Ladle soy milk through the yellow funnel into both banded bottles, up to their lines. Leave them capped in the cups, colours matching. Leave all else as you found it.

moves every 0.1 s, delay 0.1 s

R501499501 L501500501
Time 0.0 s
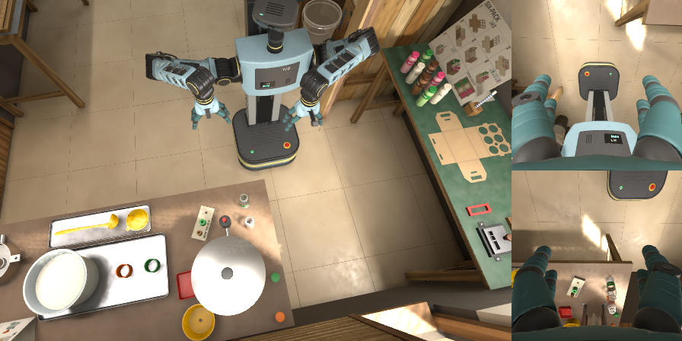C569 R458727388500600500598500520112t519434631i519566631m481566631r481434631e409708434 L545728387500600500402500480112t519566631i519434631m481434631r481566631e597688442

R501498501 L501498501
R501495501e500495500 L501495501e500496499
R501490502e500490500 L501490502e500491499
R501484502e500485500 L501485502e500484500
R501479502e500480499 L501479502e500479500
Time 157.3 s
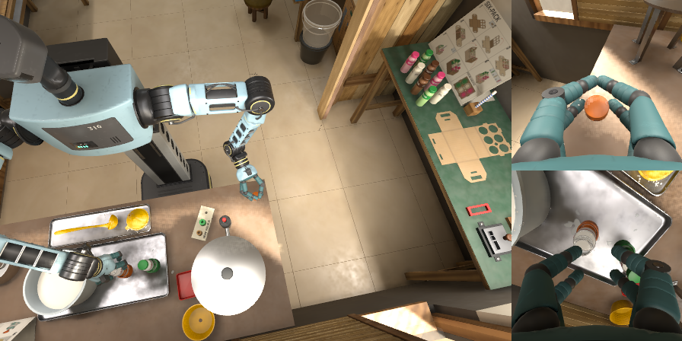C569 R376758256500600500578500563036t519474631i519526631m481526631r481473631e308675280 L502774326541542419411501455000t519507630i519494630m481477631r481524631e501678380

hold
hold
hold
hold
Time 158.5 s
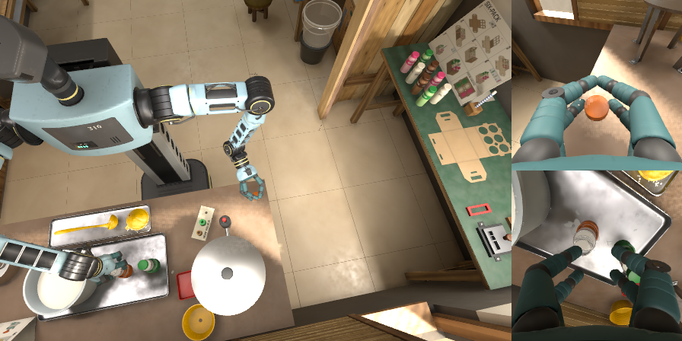C569 R376758256500600500578500563036t519474631i519526631m481526631r481473631e308675280 L502774326541542419411501455000t519507630i519494630m481477631r481524631e501678380

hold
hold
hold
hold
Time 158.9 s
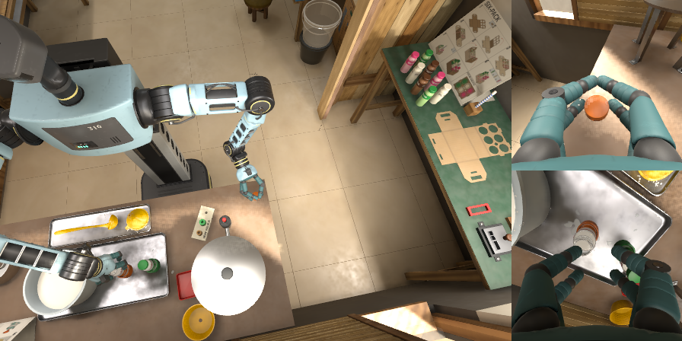C569 R376758256500600500578500563036t519474631i519526631m481526631r481473631e308675280 L502774326541542419411501455000t519507630i519494630m481477631r481524631e501678380

R497498501500496500500 L494498499500501500500
R495496500500490500500 L487497497500503500500
R492492500500477500500 L472494491500507500500
R488488500500465500500 L456491486500511500500
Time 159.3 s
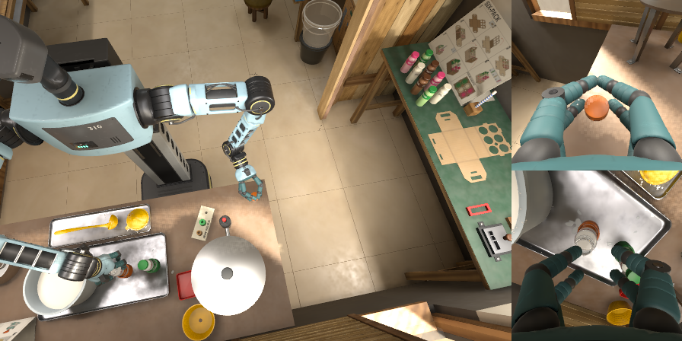C569 R375758256500600500573500568036t519474631i519526631m481526631r481473631e308675280 L499773326540543419410500456000t519507630i519494630m481477631r481524631e501678380

R484484499500453500500 L443488481500515500500
R481481499500446500500 L434486479499517500500
R480480498500442500500 L429485477499518500500
R480479499500440500500 L428484476499519500500
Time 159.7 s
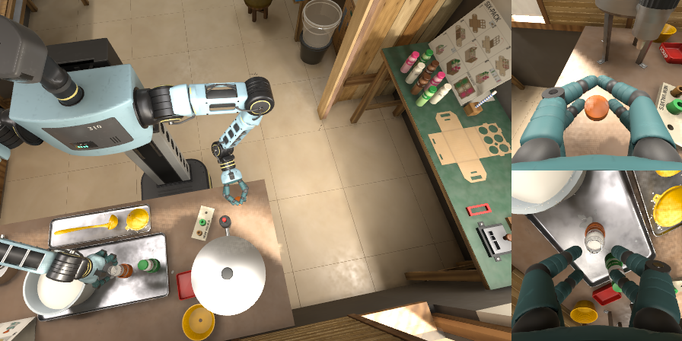C569 R370752255500600500528500596036t519474631i519526631m481526631r481473631e303673281 L480770319526543413404501471000t519507630i519494630m481477631r481524631e501680380

R480479498500440500500 L427484475499520501500i500504499
R480480499500439500500e483489506 L428484475500520501500
R482484499500440500500 L429483472500522501500
R484489499500440500500 L430482470500523500500
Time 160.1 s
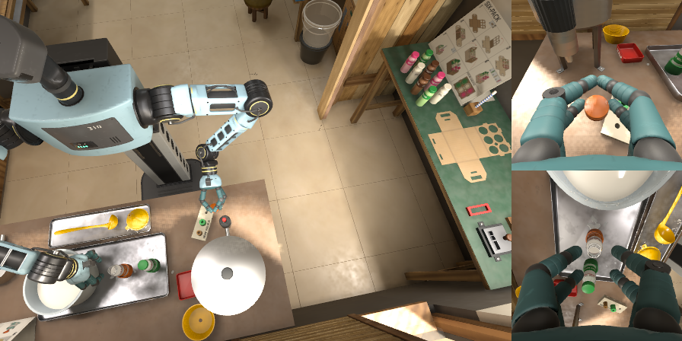C569 R363746254500600500459500591036t519474631i519526631m481526631r481473631e296670283 L456765310507543410400500492000t519507630i519494631m481477631r481524631e500686383

R487495499500440501500 L431481468499525500500
R489500499500441500500 L434481468499525500500
R492502500500451500500 L445484472499521501500e495523489
R494502500500463500500 L457488478499516501500e500514476
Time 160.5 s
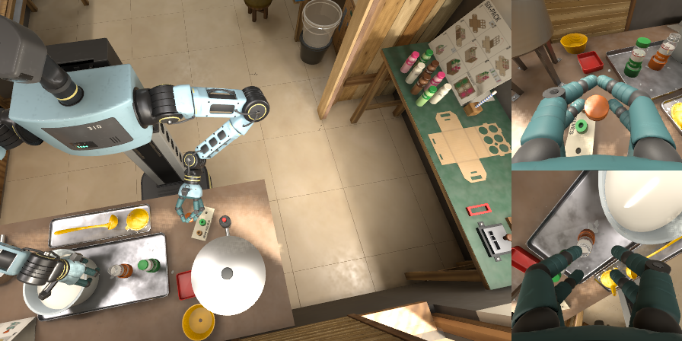C569 R359744254500600500411500545036t519474631i519526631m481526631r481473631e292669285 L433759300484543411402501519000t519507630i519494631m481477631r481524631e498695384

R496502500500471500500 L467491483500512501500e503504463
R496502500500475500500 L472493485500511500500e504498456
R496502500500475500500 L474494485500510500500e503495453
R495502500499470500500 L468494480500511500500e499496445
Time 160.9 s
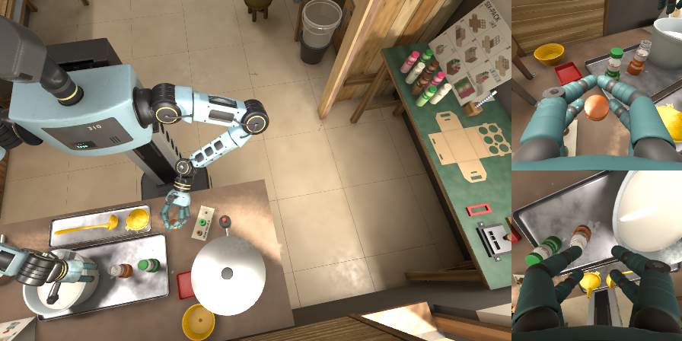C569 R358745254500600500401500511036t519474631i519526631m481526631r481473631e291670285 L422756293471542414405500532000t519507630i519494631m481477631r481524631e498698374

R495502500499463500500 L462494474501513500500e494494436
R494503500500456500500 L454493468501515499500e487493429
R492504500500449500500 L448493462500516499500e479492425
R490504501500444500500 L443493457500517499500e470489423
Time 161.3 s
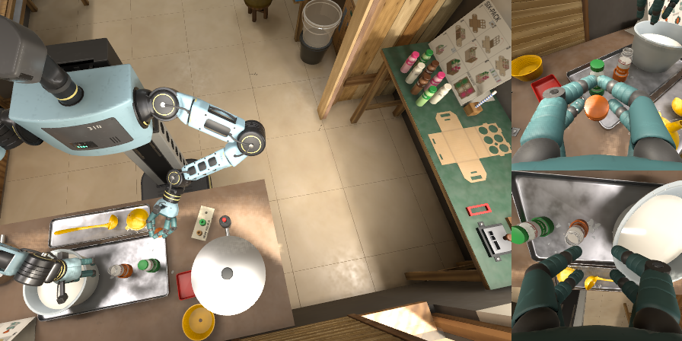C569 R356746253500600500405500467036t519474631i519526631m481526631r481473631e290670286 L408755284458542419411499546000t519507630i519494631m481477631r481524631e496697354

R487504503500441500500 L439493455500517499500e461480420
R484502506500440500500 L438492454500517499500e454471423
R480500509500440500500 L438492454500517499500e448471432
R477499511500440500500 L440492455500516500500e446474444
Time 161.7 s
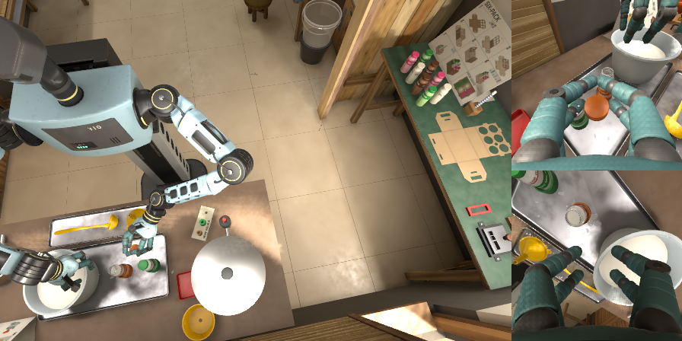C569 R352747254500600500447500415036t519474631i519526631m481526631r481473631e287671287 L388753269444542429422500562000t519507630i519494631m481477631r481524631e485692327

R475498512500440500500 L444492459501515500500i500503498e449481457
R475498513500439500500 L452493465500513500500e458488470
R475498513500439501500 L465494475500510500500t500499499e469495481
R476498513500441501500 L478496485e480498489
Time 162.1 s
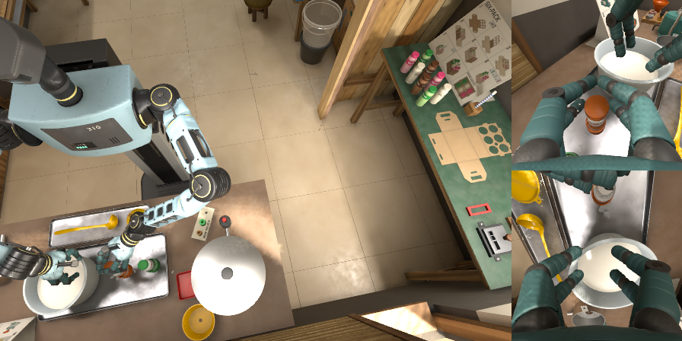C569 R344747258501600499515499401036t519474631i519526631m481526631r481473631e279670292 L369751255433542439433501574000t519507630i519494630m481477631r481524631e468685311

R478498512500445501500 Le490500495
R482498511501453501500 L496498498
R487498508501466501500
R492499505500479500500 Lt500498500
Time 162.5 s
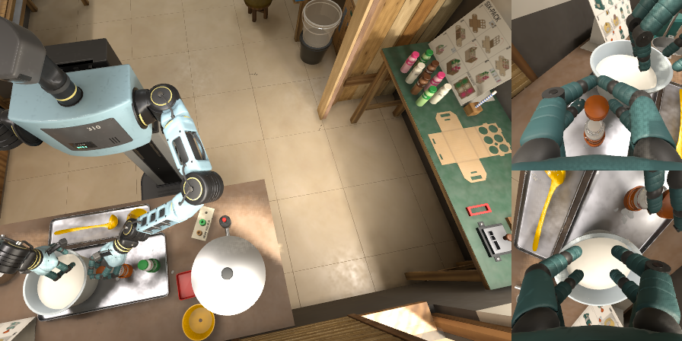C569 R336746261500600500569500427036t519474631i519526631m481526631r481473631e272670297 L365750252431542442436501577000t519508630i519494630m481477631r481524631e463685308

R496499503500489500500
hold
Lt500498499
hold
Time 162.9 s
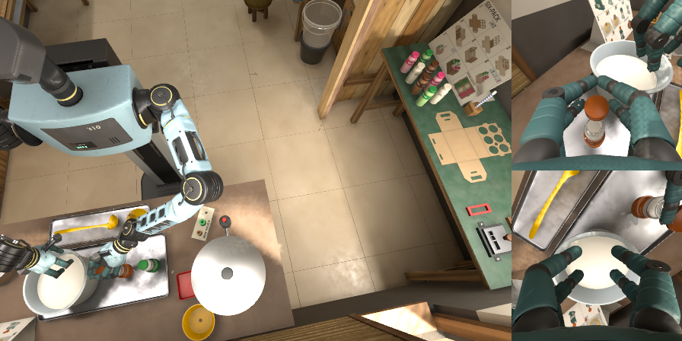C569 R334746262500600500578500438036t519474631i519526631m481526631r481473631e270671299 L365750252431542442436500577000t519507631i519494630m481477631r481524631e463685308

Li500504499
hold
hold
R501500501 L502500502
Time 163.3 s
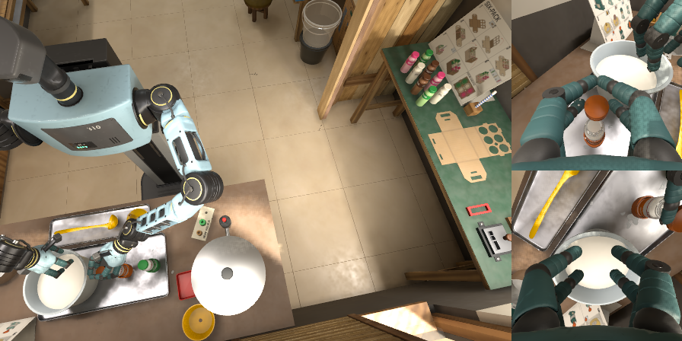C569 R334746262500600500578500438036t519474631i519526631m481526631r481473631e270671299 L365750252431542442436500577000t519507630i519494630m481477631r481524631e463685308

R502500501
L502500502
L502500501500501500500
hold
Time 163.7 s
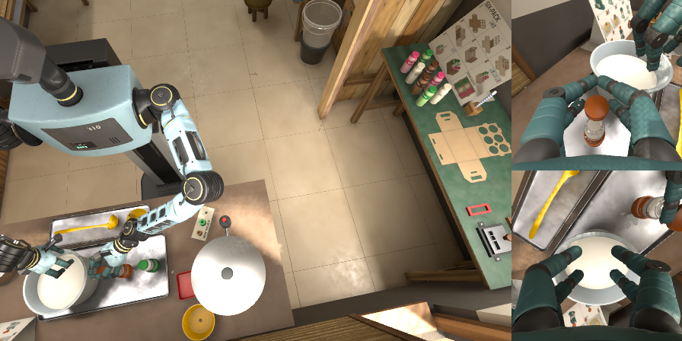C569 R335746262500600500578500438036t519474631i519526631m481526631r481473631e271671298 L366750252431542442436500577000t519507630i519494631m481477631r481524631e463685308

L501499501
hold
hold
hold
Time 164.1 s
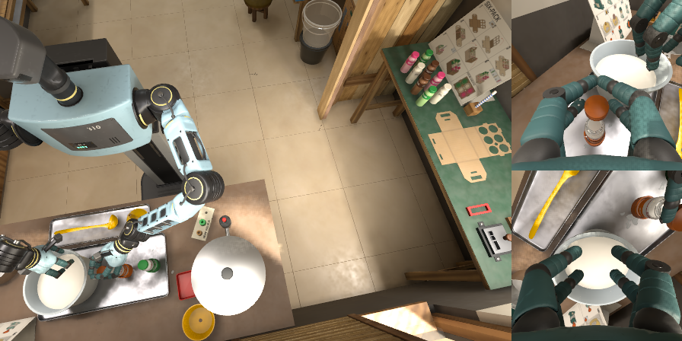C569 R335746262500600500578500438036t519474631i519526631m481526631r481473631e271671298 L366750252430542442436500577000t519507630i519494631m481477631r481524631e463685309

hold
hold
hold
hold
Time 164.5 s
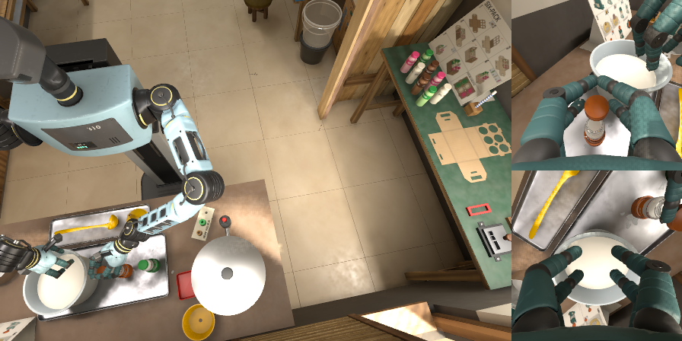C569 R335746262500600500578500438036t519474631i519526631m481526631r481473631e271671298 L366750252430542442436500577000t519507630i519494631m481477631r481524631e463685309

hold
hold
hold
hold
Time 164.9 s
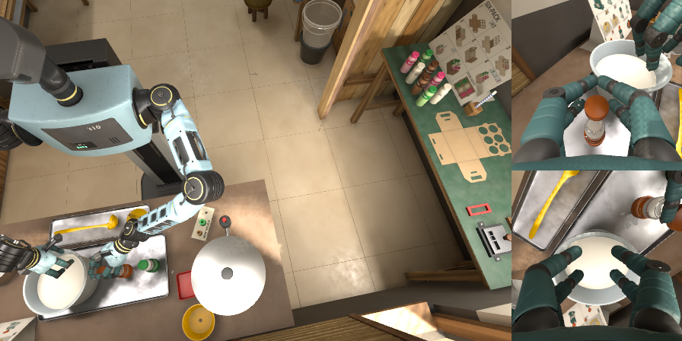C569 R335746262500600500578500438036t519474631i519526631m481526631r481473631e271671298 L366750252430542442436500577000t519507630i519494631m481477631r481524631e463685309

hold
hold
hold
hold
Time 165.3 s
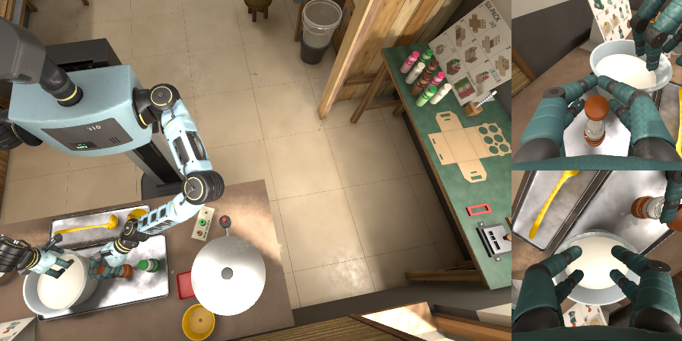C569 R335746262500600500578500438036t519474631i519526631m481526631r481473631e271671298 L366750252430542442436500577000t519507630i519494631m481477631r481524631e463685309

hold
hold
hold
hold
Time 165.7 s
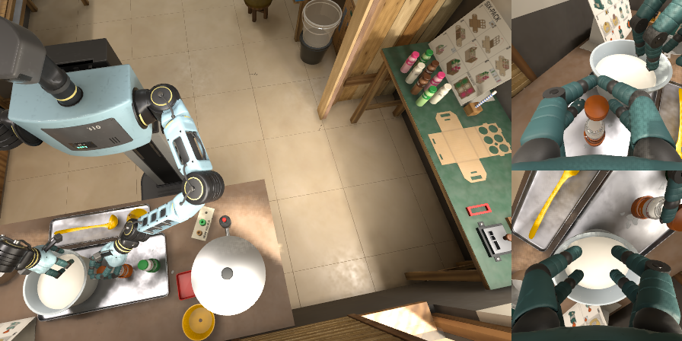C569 R335746262500600500578500438036t519474631i519526631m481526631r481473631e271671298 L366750252430542442436500577000t519507630i519494631m481477631r481524631e463685309

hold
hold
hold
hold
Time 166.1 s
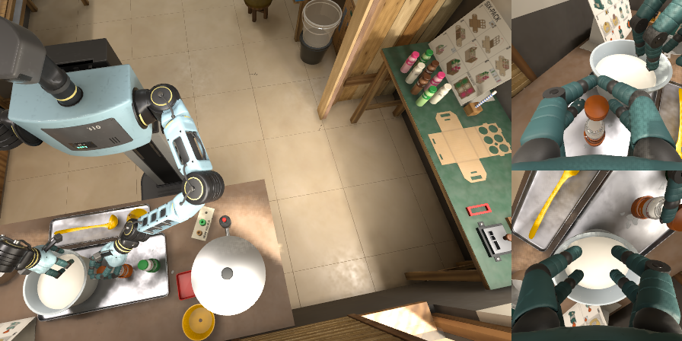C569 R335746262500600500578500438036t519474631i519526631m481526631r481473631e271671298 L366750252430542442436500577000t519507630i519494631m481477631r481524631e463685309

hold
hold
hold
Li500503499
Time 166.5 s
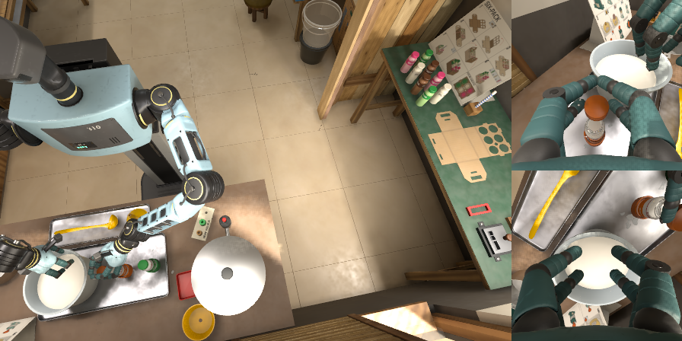C569 R335746262500600500578500438036t519474631i519526631m481526631r481473631e271671298 L366750252430542442436500577000t519507630i519494631m481477631r481524631e463685309

hold
Li500503498
hold
hold
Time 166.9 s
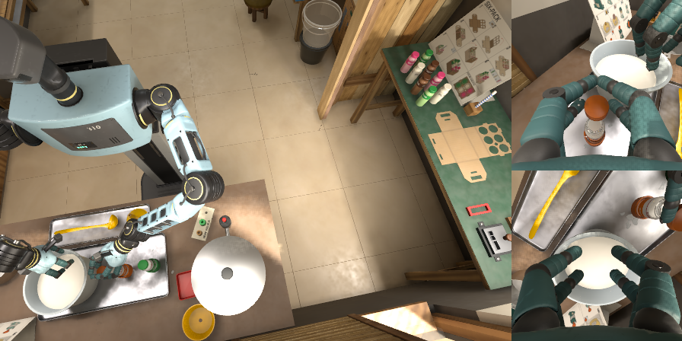C569 R335746262500600500578500438036t519474631i519526631m481526631r481473631e271671298 L366750252430542442436500577000t519507630i519494630m481477631r481524631e463685309

hold
Li500503499
hold
hold
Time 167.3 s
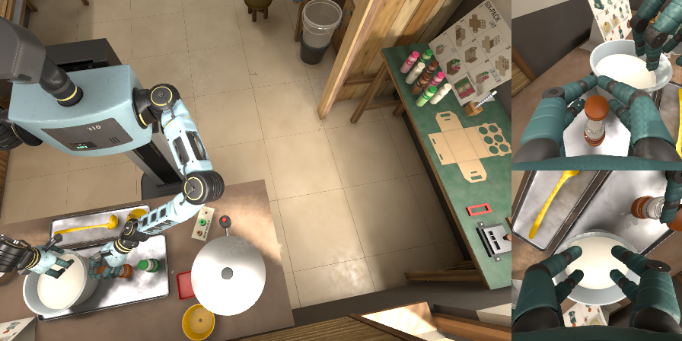C569 R335746262500600500578500438036t519474631i519526631m481526631r481473631e271671298 L366750252430542442436500577000t519507630i519494630m481477631r481524631e463685309

hold
hold
hold
hold
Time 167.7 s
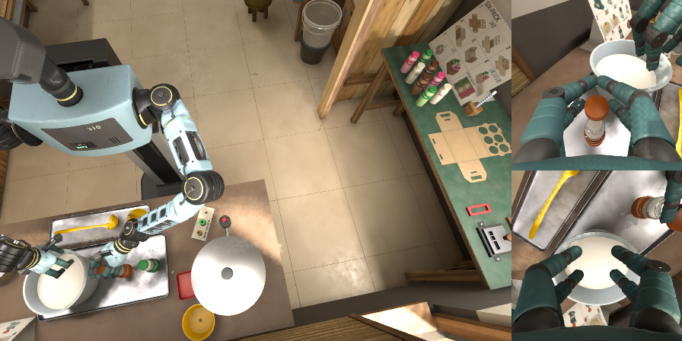C569 R335746262500600500578500438036t519474631i519526631m481526631r481473631e271671298 L366750252430542442436500577000t519507630i519494630m481477631r481524631e463685309

hold
Li500504499
hold
hold
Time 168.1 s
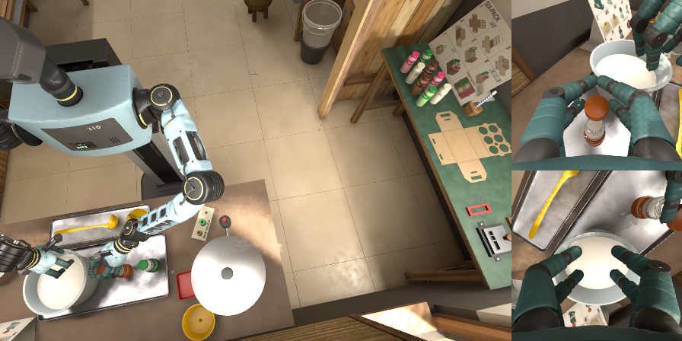C569 R335746262500600500578500438036t519474631i519526631m481526631r481473631e271671298 L366750252430542442436500577000t519507630i519494630m481477631r481524631e463685309

L502502504497500498500
L503506508494500495500
L503509510492500493500
L502511509491500493500
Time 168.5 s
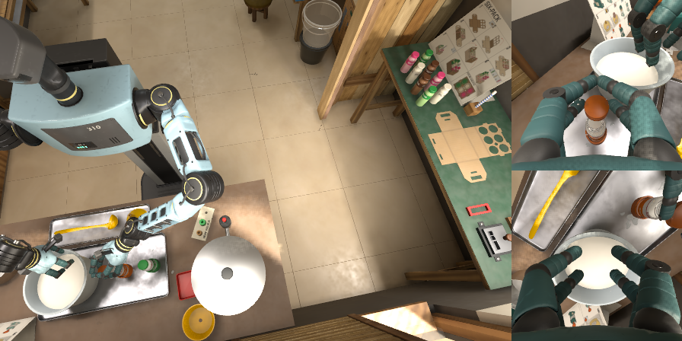C569 R335746262500600500578500438036t519474631i519526631m481526631r481473631e271671298 L366752254432542441436505577000t519507630i519494631m481477631r481524631e463685309

L501514508491500493500
L501515507491499493500
L500513506491500493500
L500510505492500494500
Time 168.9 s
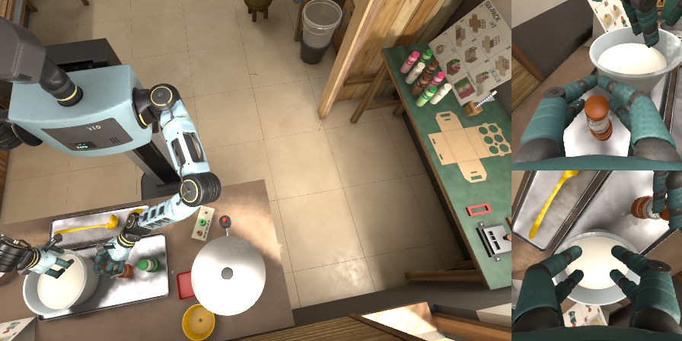C569 R335746262500600500578500438036t519474631i519526631m481526631r481473631e271671298 L367756256435541436437519576000t519507630i519494631m481477631r481524631e461686308

L501506502495500496500
L503503499
L504501497
L505501496
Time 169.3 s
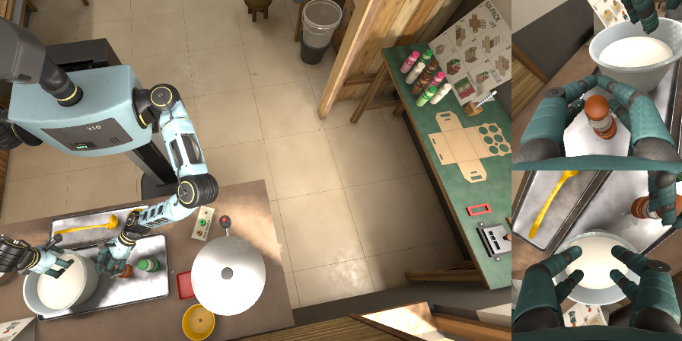C569 R335746262500600500578500438036t519474631i519526631m481526631r481473631e271671298 L367759256437541434438526574000t519507630i519494631m481477631r481524631e459688307

L504501497501500501500
L503501498503500502500
L503501498506500505500i500503498
L503502498510500508500
